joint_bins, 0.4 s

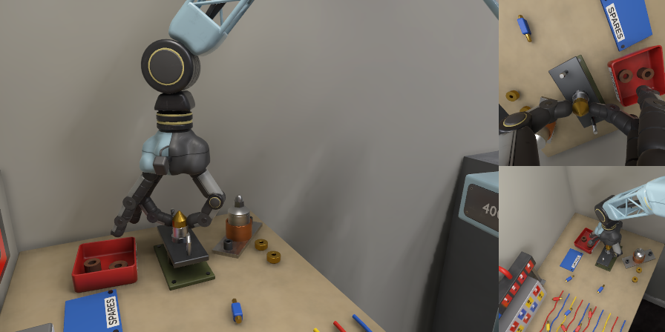R joints 37 34 14 108 -11 39 4, 634 -276 79, 2 1 -100, 93 -36 1, 24, tips 0 -27 158, 30 103 173, 0 21 160, -30 99 175. Torso joints 502. Camera 666 325 368, -25 -92 -29, -96 26 0

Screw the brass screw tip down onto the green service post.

128 127 128 128 128 129 128 61 128 125 128 128 144 116 128 132 129 128 146 116 128
